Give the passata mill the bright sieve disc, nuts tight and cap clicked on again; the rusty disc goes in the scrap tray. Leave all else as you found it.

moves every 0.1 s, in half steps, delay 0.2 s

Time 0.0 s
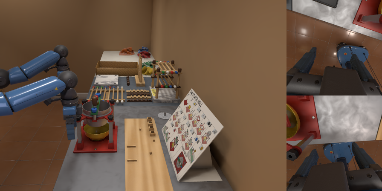C521 R430628459500600500521500402094e367578410 L392620552500600500521500402094e332587506

hold
R495488498
R486470498501500497500
R466454494506500493500
R444444489509500491500
R439448488507500492500
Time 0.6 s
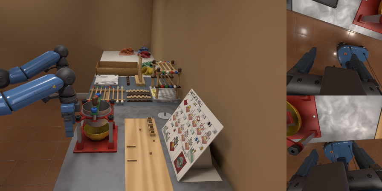C521 R425621458503600503521502402094e364581408 L392621552500600500521500402094e332587506

R449458490506500493500
R469474495
R488492499502500499500
R500500500
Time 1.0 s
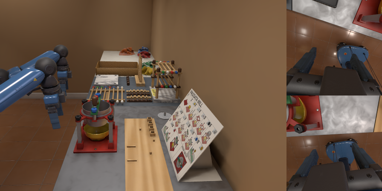C521 R416613456508599507521505402094e356586404 L392620552500600500521500402094e332587506

hold
hold
hold
hold
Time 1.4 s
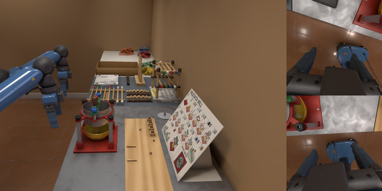C521 R416613456508599507522505402094e356586404 L392621552500600500521500402094e332587506

hold
R500498500 L500498500
R500488500e500488500 L500488500e500488500
R500474500e500472500 L500472500e500474500
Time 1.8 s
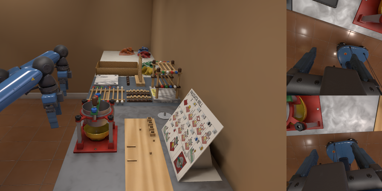C521 R416613456508599507522505402094e356586404 L392620552500600500521500402094e332587506

R500464500e500464500 L500464500e500464500
R497468499e500468500 L499470498e499468498
R497482499e500482500 L499482498e499482498
R500496500
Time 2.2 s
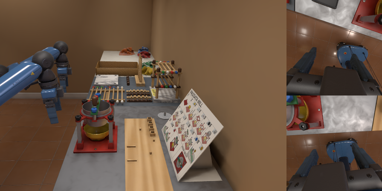C521 R416606456508599507522505402094e356579404 L392614552500600500521500402094e332581506

L500500500
hold
hold
hold
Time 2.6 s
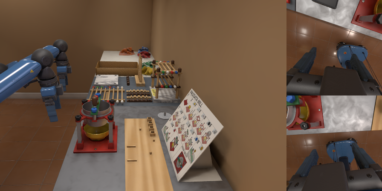C521 R416606456508599507522505402094e356579404 L392613552500600500521500402094e332580506

B502503500
B508509499
B515516498
B522523498
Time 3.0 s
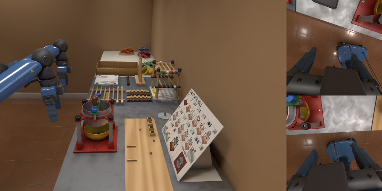C521 R417606457508599507521505402094e357579405 L393613553500600501521500402094e333580507

B526529498
B529533497
B530534497
B530532497
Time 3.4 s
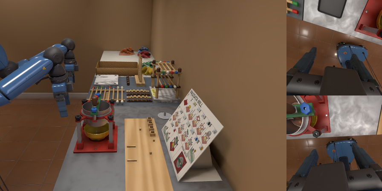C521 R426606471508599507521505402094e365579419 L402613567500600500521500402094e342580521

B526528497
B522524497
L497496495 B516518498
B510511499
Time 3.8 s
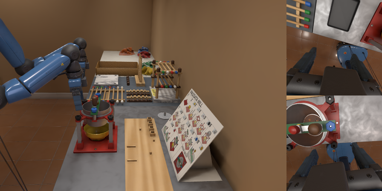C521 R435606485508599507520505402094e373579434 L413614582500600500520500402094e352580536

hold
hold
hold
hold
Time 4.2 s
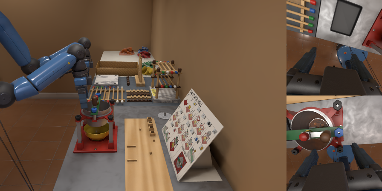C521 R437606488508599507520505402094e375579437 L415614585500600500520500402094e354580539

hold
hold
hold
hold
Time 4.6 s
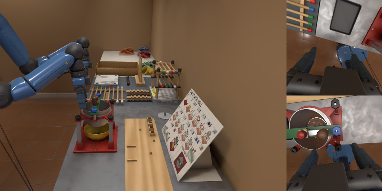C521 R436606488508599507520505402094e375579436 L414613584500600500520500402094e353580539

hold
hold
R498516501502504499479 L514500483501522497495
R499534507503508497460 L532506470501548497487
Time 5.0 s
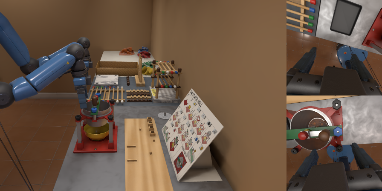C521 R437606488508599507520505402094e375579437 L414613585500600500520500402094e354580539

R497540508505508496460 L547508458503566497500
R495534504504508498460 L554508451504578494480
R489510494499508503500 L554506446504582494500
R483486486494506507461 L554504444505582496494
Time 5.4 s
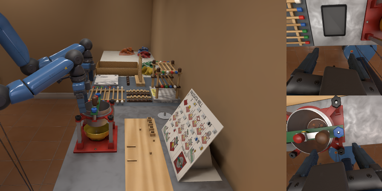C521 R436614489510599508513507401074e372580434 L425615574504600501465503406074e356580536

R495472485493504510500 L551502443505582496500
R512472488493502510500 L552502445505582496493
R527482496 L550502446505582497500
R534492502 L550500446507582497493
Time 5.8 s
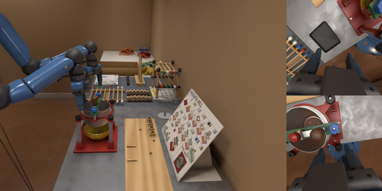C521 R435609486505600504510504401054e375579436 L435616564507600501422507438061e360579532

R534498502 L547498445507582497500
R530500504 L541498446507582497495
R528498507 L533496447506584499500
R526498508 L525490449507584501496
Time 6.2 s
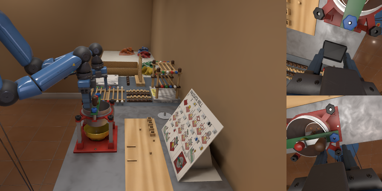C521 R443609487504600504510503401042e380576439 L446616552510599501401510497049e365577529

R527498510 L510484449506582504500
R527500512 L495480452506582508500
R525498515 L485476454504580509500
R519500513500506500500 L476478458502576510500
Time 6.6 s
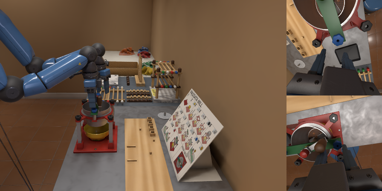C521 R449608490504600504510503401042e385573441 L448612539506600501423504563045e368576525

R504504498500526500500 L477490469501558511500
R490510483503550501500 L482504480499538507500
R489508481503574503500 L490506489499518503500
R492504488502588504500
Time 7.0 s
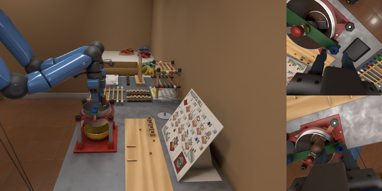C521 R450610489504600503490504401042e386572441 L444611533501600500451500587045e368576523

R495502494500594504500
R497504497500596504500 L501500502500500500500
R498502496502596504500
R498500496502596504500
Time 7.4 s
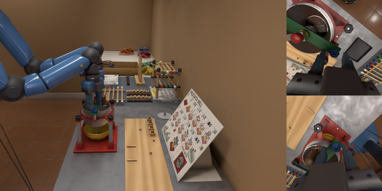C521 R449611487503600501422503437042e385573441 L444611533500600500453500588045e368576523

R497500497500596504500
R497500497499594503500
R497500497499586503500
R497500497499572503500
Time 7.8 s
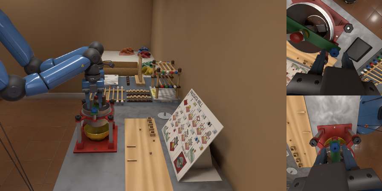C521 R448611486501600500400501495042e385573441 L444611533500600500453500588045e368576523

R499500498498542501500
hold
hold
R500508500502500499500 L497508499500500500496
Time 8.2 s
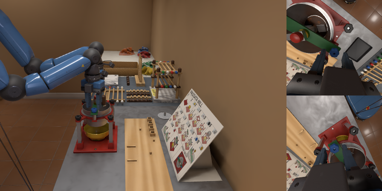C521 R448611486500600499404500529042e386573441 L444611533500600500453500588045e368576523

R500518500502500499496 L497518499500500500493
R500520500 L500520500
R500518500500500500467 L500516500500500500464
R500512500 L498512501
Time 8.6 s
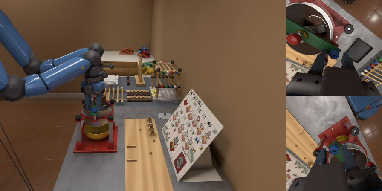C521 R448614486500600500404500529042e385573440 L443614533500600500453500588045e367577523

R500506500
L500502500
hold
hold
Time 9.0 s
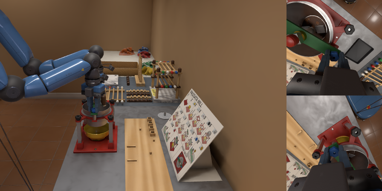C521 R448616486500600500404500529025e385573440 L443615533500600500453500588025e367577522

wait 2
R500500500500496500500 L500502500500498500500
R500500500500482500500 L500502500500482500500
R500500500500460500500 L500502500500458500500
R500500500500432500500 L500502500500428500500
R500500500500412500500 L500502500500406500500
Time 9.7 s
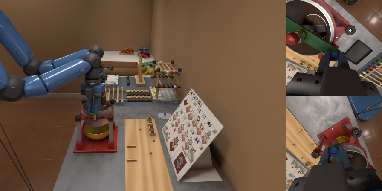C521 R448616486500600500400500509025e385573440 L443615533500600500435500576025e367577522

R500500500500404500500 L500502500500396500500
R500500500500402500500 L500502500500394500500
R500500500500400500500 L500502500500394500500
R500500500500400500500 L500502500500394500500
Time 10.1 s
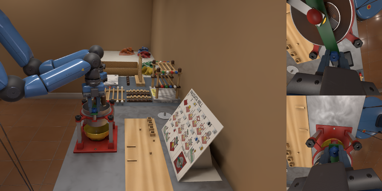C521 R448616486500600500415500448025e385573440 L443615533500600500402500519025e367577522

R500500500500402500500 L498502501500394500500
R500500500500402500500 L498502501500394500500
R500500500500402500500 L498502501500394500500
R500500500500402500500 L498502501500394500500
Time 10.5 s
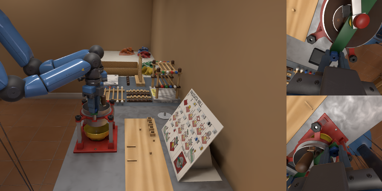C521 R448616486500600500473500404025e385573440 L444615533500600500417500444025e367577522

R500500500500402500500 L498502501500394500500
R500500500500400500500 L498502501500394500500
R500500500500400500500 L498502501500394500500
R500500500500402500500 L497502499500394500500
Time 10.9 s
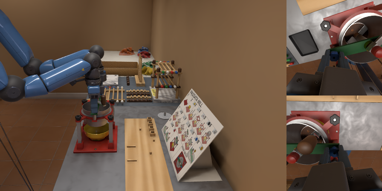C521 R448615486500600500554500416025e385573440 L444615533500600500492500400025e367577523

R500500500500402500500 L497502499500394500500
R500500500500402500500 L497502499500394500500
R500500500500400500500 L497502499500394500500
R500500500500400500500 L497502499500394500500
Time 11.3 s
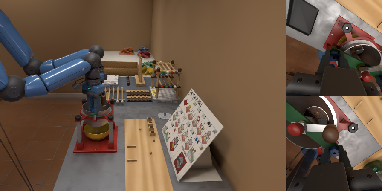C521 R448615486500600500594500466025e385573440 L444615533500600500558500418025e367577523

R500500500500402500500 L499502498500394500500
R500500500500402500500 L499502498500394500500
R500500500500402500500 L499502498500394500500
R500500500500402500500 L499502498500394500500
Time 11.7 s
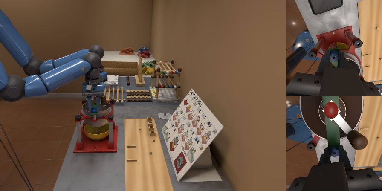C521 R448615486500600500592500540025e385573440 L444615533500600500599500484025e367577523

R500500500500402500500 L499502498500396500500
R500500500500400500500 L499502498500394500500
R502500499500400500500 L499502498500394500500
R502500499500408500511 L499502498500402500511
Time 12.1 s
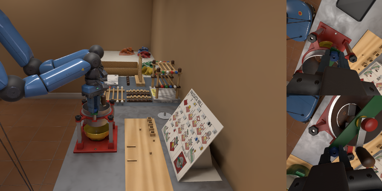C521 R448615486500600500540500592025e385573440 L443615533500600500581500559025e367577523

R502500499500442500500 L501502497500438500500
L502502499500476500500
hold
R500500500500500500500
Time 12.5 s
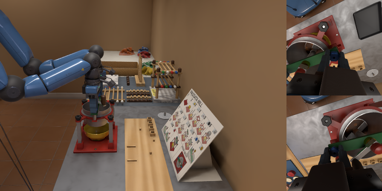C521 R448615486500600500497500600025e385573440 L443615533500600500545500589026e367577523

R500500500
hold
L497498499
hold
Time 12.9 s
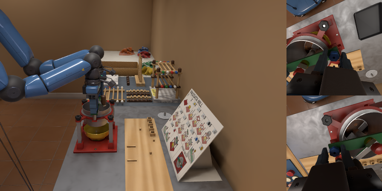C521 R448616486500600500496500600036e385573440 L444616533500600500544500590036e367577523

hold
L500500500
hold
R500500500500506500500 L500500500500508500500
R500500500500544500500 L500500500500544500500
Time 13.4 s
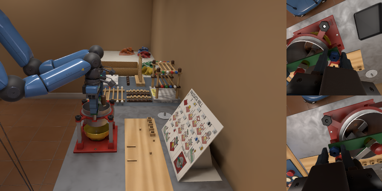C521 R448615486500600500497500600036e385573440 L443615533500600500544500590036e367577523

R500500500500582500500 L500500500500582500500
R500500500500600500500 L500498500500598500500
R499498498500602500500 L500498500500602500500
R497498499500602500500 L500500500500604500500
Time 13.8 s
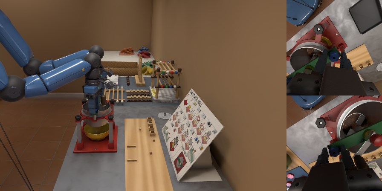C521 R448616486500600500537500593036e385573440 L444616533500600500577500564036e367577523

R498500501500604500500 L500500500500604500500
R500500500500604500500 L500500500500602500500
R500500500500602500500 L498498501500602500500
R500500500500604500500 L497498499500604500500
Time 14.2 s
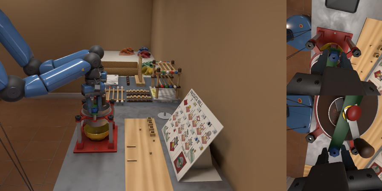C521 R448616486500600500595500530036e385573440 L444616533500600500598500481036e367577523

R500500500500604500500 L499500498500604500500
R500498500500602500500 L500500500500604500500
R500498500500602500500 L500500500500602500500
R498500501500604500500 L500500500500602500500
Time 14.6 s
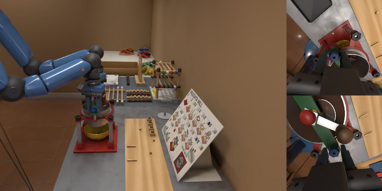C521 R448616486500600500593500463036e385573440 L443616533500600500564500423036e367577523

R498500501500604500500 L500500500500604500500
R499500498500602500500 L500498500500604500500
R499500498500602500500 L500498500500602500500
R500500500500604500500 L499500498500602500500
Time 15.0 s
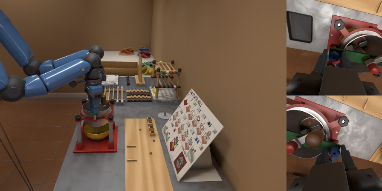C521 R448616486500600500539500408036e385573440 L444616533500600500491500400036e367577523

R500498500500604500500 L499500498500604500500
R500498500500604500500 L498500501500604500500
R500500500500602500500 L498498501500602500500
R498500501502602499500 L500498500500602500500
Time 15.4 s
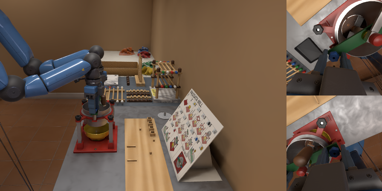C521 R448615486500600500463500407036e385573440 L444616533500600500423500436036e367577523

R498498501502604499500 L500500500500604500500
R500500500500604500500 L500500500500604500500
R500500500500602500500 L500500500500604500500
R500500500500602500500 L500500500500602500500
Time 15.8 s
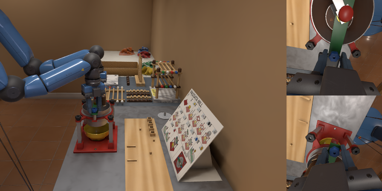C521 R448615486500600500408500461036e385573440 L443616533500600500400500509036e367577523

R500500500500604500500 L500500500500602500500
R500498500500604500500 L500498500500604500500
R499498498500596500473 L500498500500596500473
R499498498500560500500 L497500499499560498500
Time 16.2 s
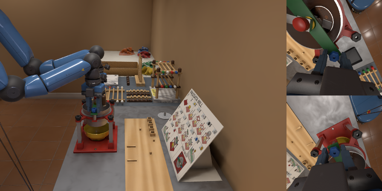C521 R448616486500600500411500546036e385573440 L444616533499600500444499583036e367577523

R500500500500522500500 L497500499499522498500
L500498500500504500500
hold
L500498500
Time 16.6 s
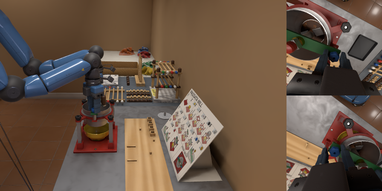C521 R448616486500600500427500568032e385573440 L443616533500600500468500595025e367577522

R499500498500492500500 L500498500500492500500
R499500498500454500500 L500498500500454500500
R500500500500412500500 L500498500500412500500
R500500500500394500500 L500498500500394500500
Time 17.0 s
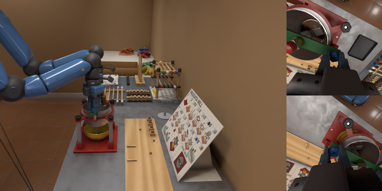C521 R448616486500600500422500563025e385573440 L443616533500600500462500592025e367577522

R499500498500390500500 L500498500500390500500
R499500498500390500500 L500498500500390500500
R499500498500390500500 L500498500500390500500
R500500500500390500500 L500498500500390500500
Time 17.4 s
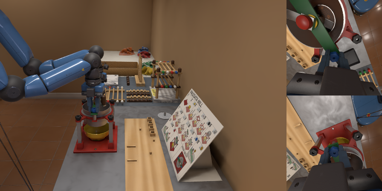C521 R448616486500600500402500478025e385573440 L443616533500600500404500527025e367577522

R500500500500390500500 L498498501500390500500
R500500500500392500500 L498498501500390500500
R500500500500390500500 L498498501500390500500
R500500500500390500500 L498498501500392500500
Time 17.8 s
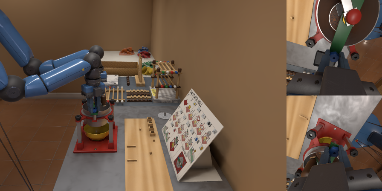C521 R448615486500600500442500419025e385573440 L444616533500600500410500456025e367577522

R502500499500390500500 L498498501500390500500
R502500499500390500500 L498498501500390500500
R500500500500390500500 L498498501500390500500
R500500500500392500500 L498498501500390500500
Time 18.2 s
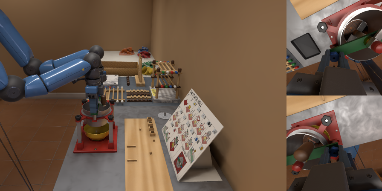C521 R448615486500600500521500402025e385573440 L444616533500600500472500404025e367577523

R500500500500390500500 L497498499500390500500
R500500500500390500500 L499498498500390500500
R500500500500390500500 L499498498500390500500
R500500500500390500500 L499498498500390500500
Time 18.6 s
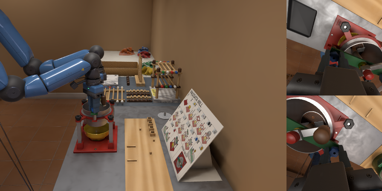C521 R448615486500600500591500458025e385573440 L444615533500600500561500420025e367577523

R500500500500390500500 L499498498500392500500
R500500500500390500500 L499498498500392500500
R500500500500390500500 L499498498500390500500
R500500500500390500500 L499498498500390500500
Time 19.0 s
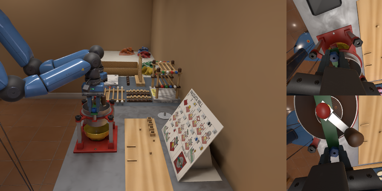C521 R448615486500600500595500530025e385573440 L443615533500600500598500481025e367577523

R500500500500398500511 L499498498500398500511
R500500500500436500500 L499498498500436500500
R500500500500476500500 L501498497500476500500
hold
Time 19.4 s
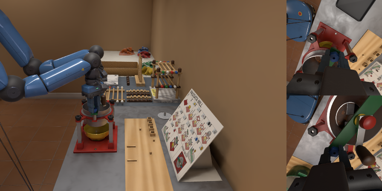C521 R448615486500600500546500589025e385573440 L443615533500600500583500556025e367577523

L500500500
hold
hold
R498498501
